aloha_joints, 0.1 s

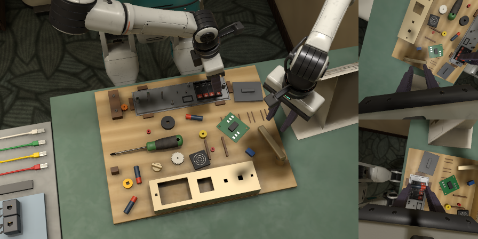R joints 109 -2 -111 98 -73 55 1, 349 120 872, -1 20 -98, 100 3 0, 49. L joints 108 36 -107 78 -75 87 -16, 544 231 949, 0 0 -100, -83 -56 0, 34. Torso joints 321. Base. Camera 957 -140 1904, -43 12 -89, 21 98 3
[1.878, 0.626, -1.868, 1.362, -1.301, 1.516, -0.288, 0.27, 1.895, -0.035, -1.941, 1.707, -1.279, 0.961, 0.020, 0.38, 0.321, 0.000, 0.000, 0.000]

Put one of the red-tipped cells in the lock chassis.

[1.878, 0.626, -1.868, 1.362, -1.301, 1.516, -0.288, 0.27, 1.878, -0.054, -1.956, 1.692, -1.294, 0.945, 0.050, 0.30, 0.321, 0.000, 0.000, 0.000]
